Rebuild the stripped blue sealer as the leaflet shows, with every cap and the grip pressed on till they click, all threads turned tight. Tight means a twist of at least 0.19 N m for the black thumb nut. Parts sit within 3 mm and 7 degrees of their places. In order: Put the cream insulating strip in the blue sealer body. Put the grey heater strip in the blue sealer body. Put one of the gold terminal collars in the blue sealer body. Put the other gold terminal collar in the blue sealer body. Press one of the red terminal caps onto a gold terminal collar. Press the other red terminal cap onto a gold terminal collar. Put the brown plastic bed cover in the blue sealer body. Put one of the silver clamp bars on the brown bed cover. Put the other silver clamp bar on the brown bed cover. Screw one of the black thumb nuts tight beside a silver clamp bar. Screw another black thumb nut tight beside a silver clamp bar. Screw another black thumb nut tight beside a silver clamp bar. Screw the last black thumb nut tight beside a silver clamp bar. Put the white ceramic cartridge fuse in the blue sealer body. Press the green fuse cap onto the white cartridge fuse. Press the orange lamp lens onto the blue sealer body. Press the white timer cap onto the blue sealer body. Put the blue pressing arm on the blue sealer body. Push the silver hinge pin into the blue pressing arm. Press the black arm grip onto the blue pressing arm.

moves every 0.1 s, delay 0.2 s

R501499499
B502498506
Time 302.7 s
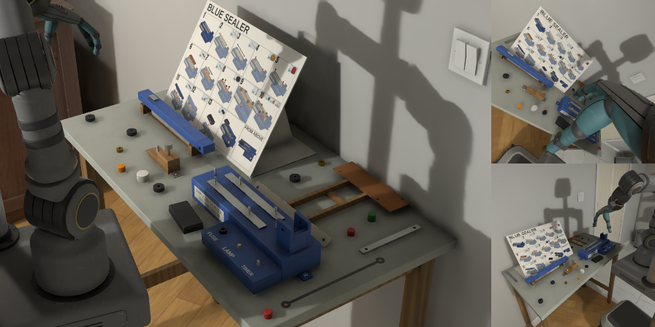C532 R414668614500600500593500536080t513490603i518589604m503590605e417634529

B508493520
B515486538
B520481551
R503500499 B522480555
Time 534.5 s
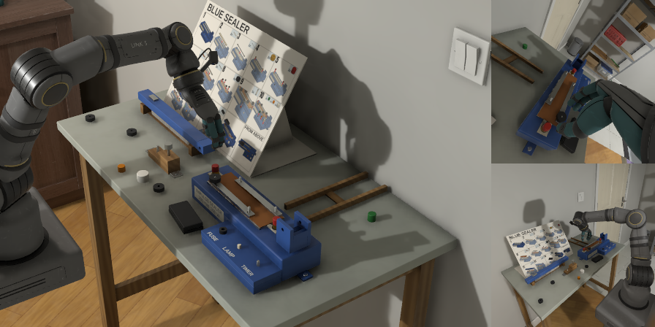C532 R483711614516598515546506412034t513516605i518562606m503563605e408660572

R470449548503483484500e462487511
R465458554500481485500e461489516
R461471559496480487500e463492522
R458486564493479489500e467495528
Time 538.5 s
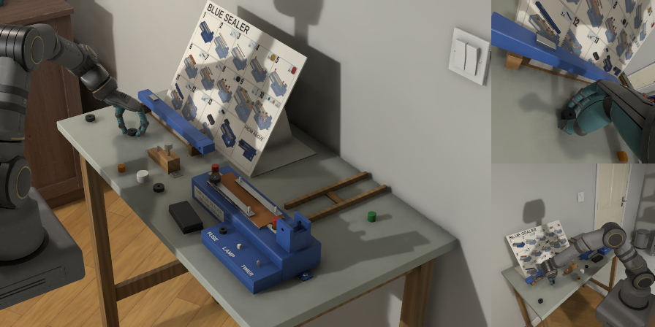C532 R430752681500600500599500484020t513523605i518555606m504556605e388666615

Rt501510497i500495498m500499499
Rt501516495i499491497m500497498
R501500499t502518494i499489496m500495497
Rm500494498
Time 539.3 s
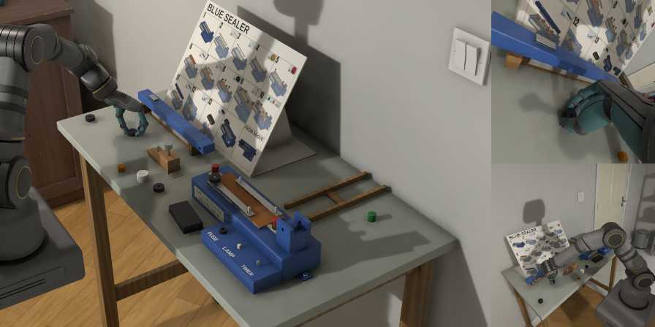C532 R430752680500600500599500484016t513525604i518553605m503555605e388666615

R507462493500497500500
R513455486500495500500
R523455475500494500500
R532460466500494500500
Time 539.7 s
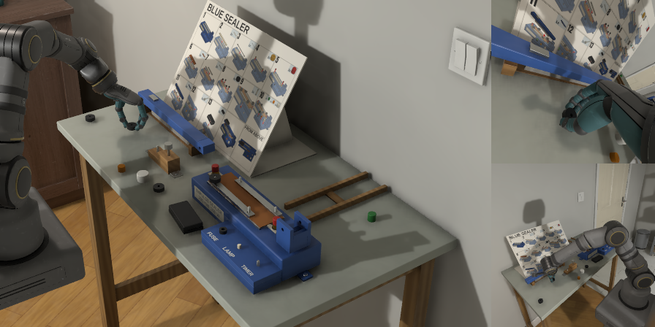C532 R431745680500600500599500486016t513525604i518553605m503555605e388664612

R539469459500493500500
R542477455500492500500
R545485452499492500500
R545490451499493500500
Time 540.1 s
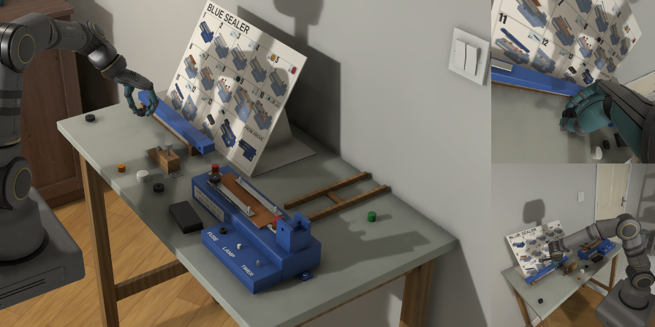C532 R440731670500600500600500493016t513525604i518553605m503555605e388658599

R546495450499494500500
R546497451500494500500
R546499451500494500500
R546499451500494500500
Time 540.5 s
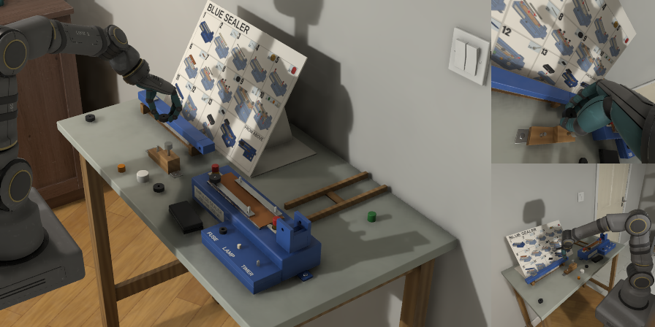C532 R455727654500600500600500502016t513525604i518553605m503555605e387656589

R546500450500494500500
R546499450500494500500
R546499450500494499500
R546500450500494499500
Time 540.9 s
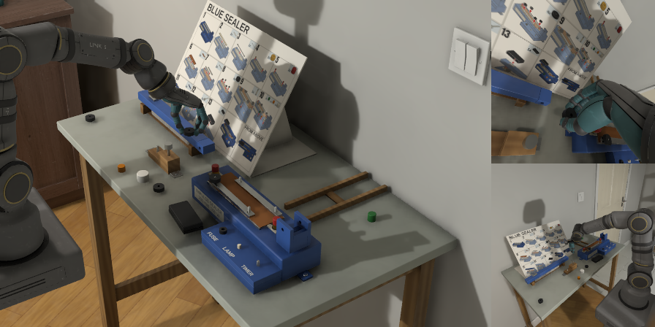C532 R471727637499600500600501509016t513525604i518553605m503555605e388655585

R545500450500493499500
R545500449500493500500
R544500449500492500500
R544500449500492499500
